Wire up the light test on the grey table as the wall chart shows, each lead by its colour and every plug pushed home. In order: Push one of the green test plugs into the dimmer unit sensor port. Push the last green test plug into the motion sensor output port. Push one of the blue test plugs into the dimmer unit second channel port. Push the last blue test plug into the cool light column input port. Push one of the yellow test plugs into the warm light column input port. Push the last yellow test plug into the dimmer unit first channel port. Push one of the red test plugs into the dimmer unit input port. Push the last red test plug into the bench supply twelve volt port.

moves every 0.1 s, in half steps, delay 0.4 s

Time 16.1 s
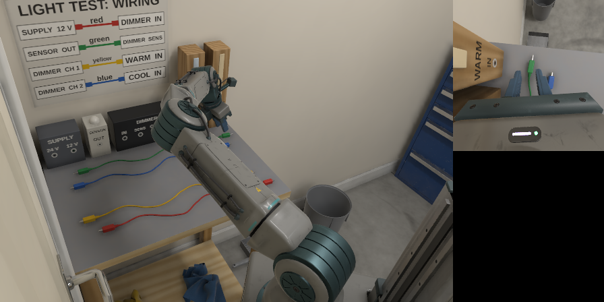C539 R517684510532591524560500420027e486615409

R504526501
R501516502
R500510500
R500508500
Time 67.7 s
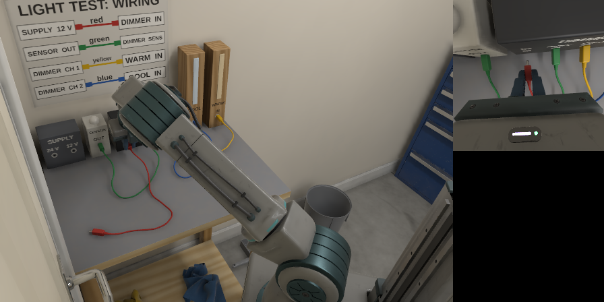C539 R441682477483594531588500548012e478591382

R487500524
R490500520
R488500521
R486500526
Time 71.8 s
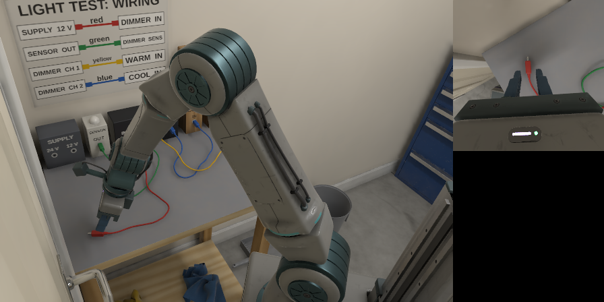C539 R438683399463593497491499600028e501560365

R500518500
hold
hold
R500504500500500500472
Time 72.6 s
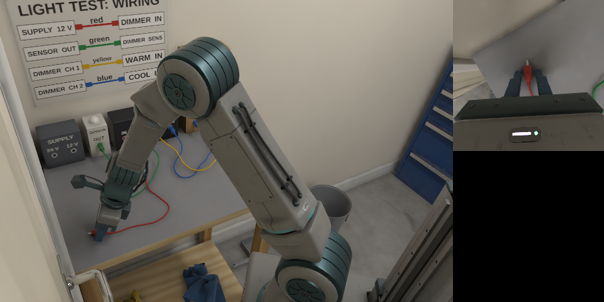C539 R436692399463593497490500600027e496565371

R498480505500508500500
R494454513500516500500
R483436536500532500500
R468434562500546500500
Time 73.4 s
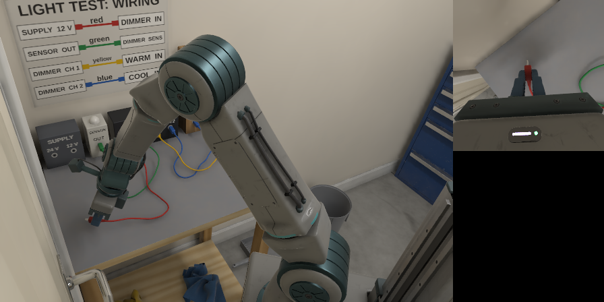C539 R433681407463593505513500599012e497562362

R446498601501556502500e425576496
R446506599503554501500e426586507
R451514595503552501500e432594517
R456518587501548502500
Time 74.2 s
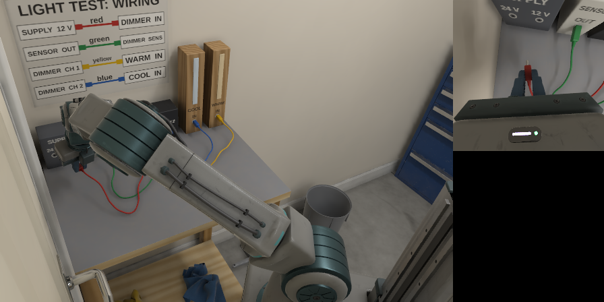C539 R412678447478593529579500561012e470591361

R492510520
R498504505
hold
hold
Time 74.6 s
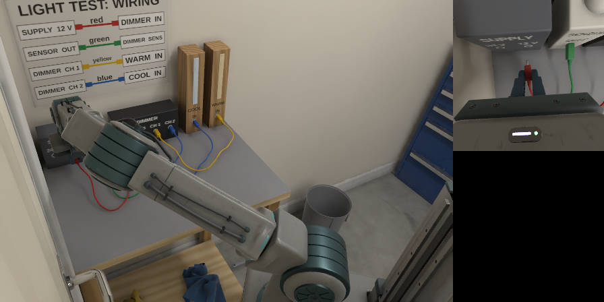C539 R407682457482593532587500549012e466603367

hold
R495500510501502502500
R490500520
R490500525
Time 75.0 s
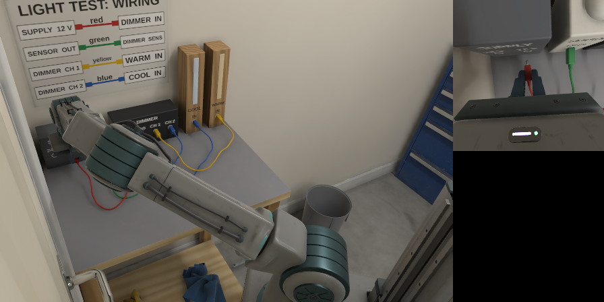C539 R407682458482593533587500549012e466603368

R491500522
R486498522
R483500525
hold
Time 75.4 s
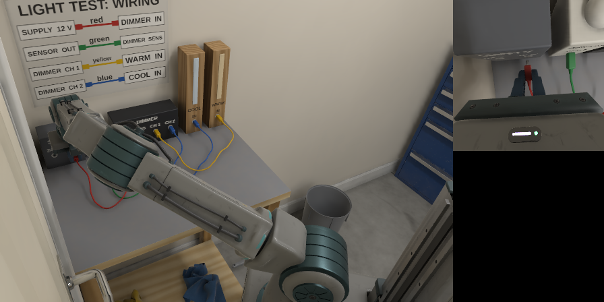C539 R406682461482593533588500548012e465606371

hold
R495500504
R499500496
hold
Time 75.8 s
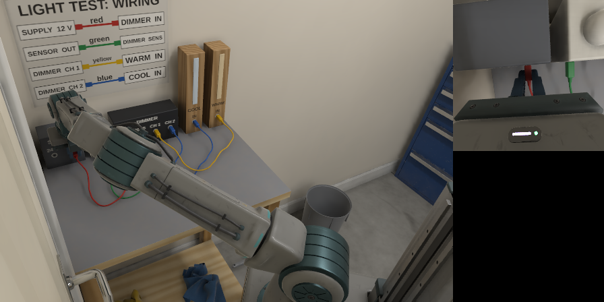C539 R404682464483593532588500547012e466610376

R501498496
hold
R499498496
hold
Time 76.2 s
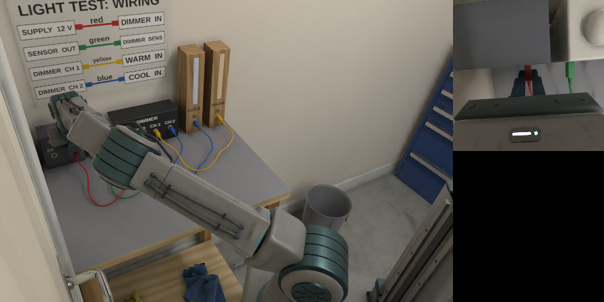C539 R404682464482593533588500548012e466608374

R499498496500498500516
hold
R499498496500500500500
hold
R504498499
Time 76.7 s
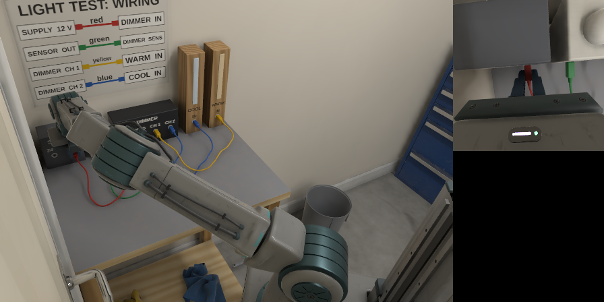C539 R404682464482593533588500548023e466608374

R513480489
R524458473500500500511
R541436452e513426438
R555424439500500500531
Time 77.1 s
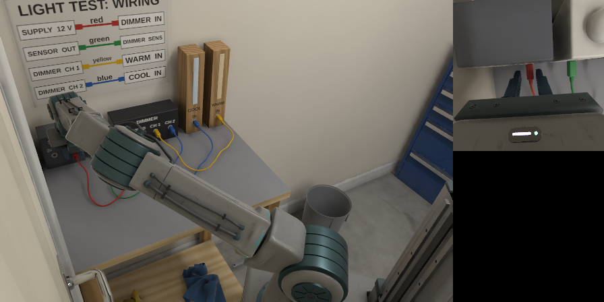C539 R404682463482593533588500548028e466608373

R566418433
R572420433497502499530
R573426435
R568434438497500497512
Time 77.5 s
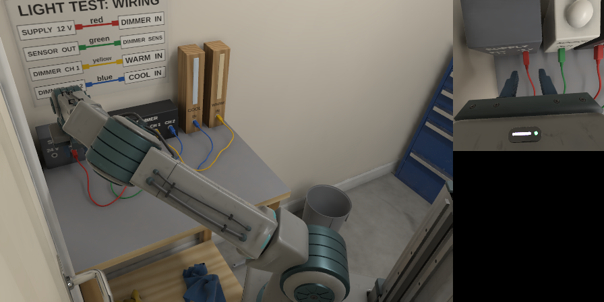C539 R412670454481592533587500548068e469593362

R553448452
R538464468
R520482485499502498500
hold
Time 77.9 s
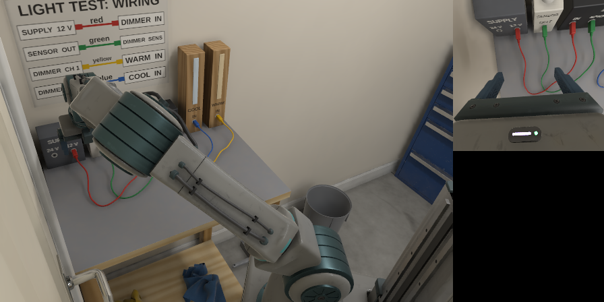C539 R426655440481593532588501548110e480574348

hold
hold
hold
hold
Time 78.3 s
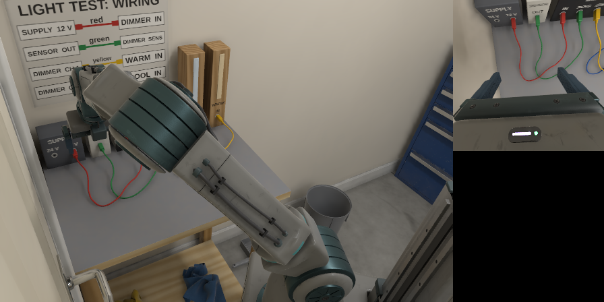C539 R432650435482593532588500548110e485569344

hold
hold
hold
hold
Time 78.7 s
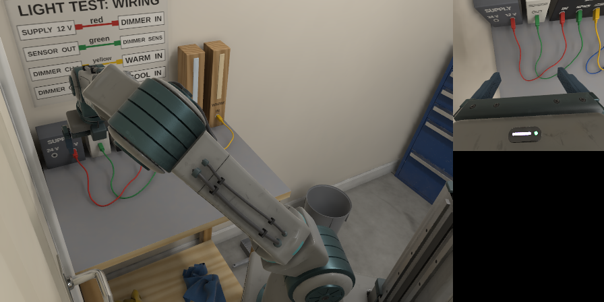C539 R432650435483593532588500548110e485569344

hold
hold
hold
hold
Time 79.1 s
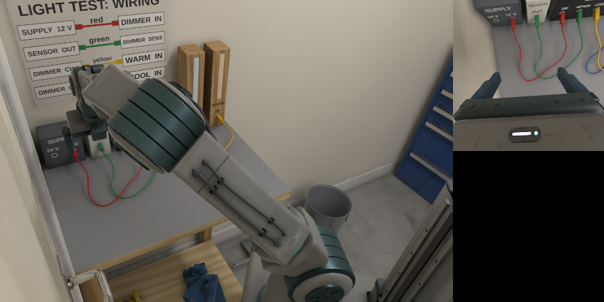C539 R432650435483593532588500548110e485569344

done
